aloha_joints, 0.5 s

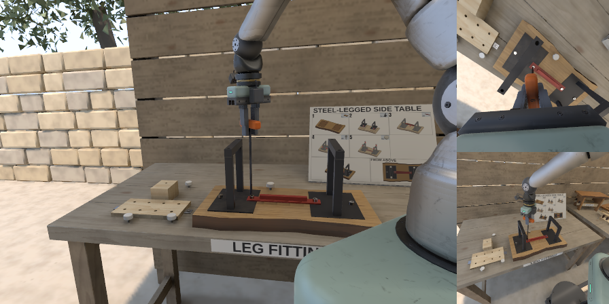R joints 9 30 7 97 -5 54 -2, 573 -35 237, 0 0 -100, 4 -100 0, 19. Torso joints 582. Camera -85 379 355, 86 -45 -22, -47 -88 -4
[0.163, 0.524, 0.130, 1.684, -0.081, 0.938, -0.044, 0.18, 0.582]

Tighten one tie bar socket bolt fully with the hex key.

[0.126, 0.520, 0.082, 1.684, -0.050, 0.938, 0.146, 0.00, 0.582]
